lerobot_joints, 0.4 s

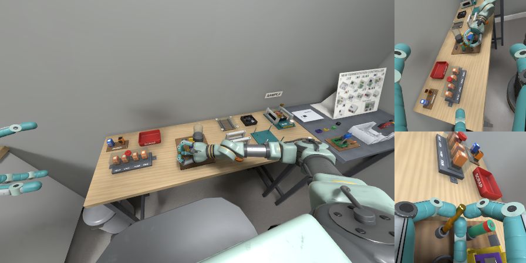R joints 49 51 -79 114 -144 14 -80, 495 -61 64, 48 81 -35, 87 -47 10, 11, tips 0 -15 132, 11 7 132, -11 7 131. L joints 13 66 21 123 -84 89 -139, 378 277 323, 33 -85 -42, -91 -41 9, 142, tips 0 82 147, 71 -41 147, -71 -41 147. Torso joints 394. Base. Camera 103 -25 583, 68 -23 -70, -31 -95 0
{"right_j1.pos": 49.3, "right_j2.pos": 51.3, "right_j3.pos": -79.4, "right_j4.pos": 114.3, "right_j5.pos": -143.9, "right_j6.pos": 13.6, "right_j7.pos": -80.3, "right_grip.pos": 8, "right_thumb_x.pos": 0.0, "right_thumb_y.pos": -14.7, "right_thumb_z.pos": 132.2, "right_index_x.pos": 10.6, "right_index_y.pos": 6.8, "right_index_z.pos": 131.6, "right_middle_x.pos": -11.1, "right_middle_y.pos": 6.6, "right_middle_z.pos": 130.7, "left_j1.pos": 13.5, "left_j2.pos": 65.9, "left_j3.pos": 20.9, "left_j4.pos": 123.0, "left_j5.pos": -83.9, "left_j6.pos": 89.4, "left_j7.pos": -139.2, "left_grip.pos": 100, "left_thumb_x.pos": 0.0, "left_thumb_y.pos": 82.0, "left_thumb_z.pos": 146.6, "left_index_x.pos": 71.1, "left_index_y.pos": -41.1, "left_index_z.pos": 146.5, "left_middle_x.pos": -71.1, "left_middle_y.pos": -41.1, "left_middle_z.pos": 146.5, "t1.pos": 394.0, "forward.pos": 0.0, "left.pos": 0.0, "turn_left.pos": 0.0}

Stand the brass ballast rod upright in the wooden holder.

{"right_j1.pos": 48.2, "right_j2.pos": 51.0, "right_j3.pos": -79.5, "right_j4.pos": 113.0, "right_j5.pos": -143.5, "right_j6.pos": 11.3, "right_j7.pos": -80.4, "right_grip.pos": 0, "right_thumb_x.pos": 0.0, "right_thumb_y.pos": -9.7, "right_thumb_z.pos": 129.2, "right_index_x.pos": 10.7, "right_index_y.pos": 3.4, "right_index_z.pos": 130.6, "right_middle_x.pos": -11.7, "right_middle_y.pos": 3.4, "right_middle_z.pos": 129.9, "left_j1.pos": 13.5, "left_j2.pos": 65.9, "left_j3.pos": 21.0, "left_j4.pos": 123.0, "left_j5.pos": -83.9, "left_j6.pos": 89.4, "left_j7.pos": -139.2, "left_grip.pos": 100, "left_thumb_x.pos": 0.0, "left_thumb_y.pos": 82.0, "left_thumb_z.pos": 146.6, "left_index_x.pos": 71.1, "left_index_y.pos": -41.1, "left_index_z.pos": 146.5, "left_middle_x.pos": -71.1, "left_middle_y.pos": -41.1, "left_middle_z.pos": 146.5, "t1.pos": 394.0, "forward.pos": 0.0, "left.pos": -0.1, "turn_left.pos": 0.0}
